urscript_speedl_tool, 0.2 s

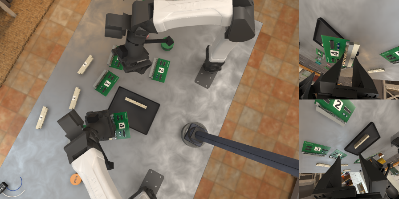R -37 739 237, -23 88 -42, 52 -26 -81, 53. L -144 788 12, 19 87 45, -96 25 -9, 29. Camera 866, 0 99 15, 100 0 0

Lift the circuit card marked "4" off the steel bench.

speedl(in_tool([-0.134, 0.022, -0.038, 0.01, -0.40, 1.25]), a=5) # right
rq_move(59) # right
speedl(in_tool([-0.157, -0.035, 0.023, 0.13, -0.50, -1.23]), a=5) # left
rq_move(165) # left
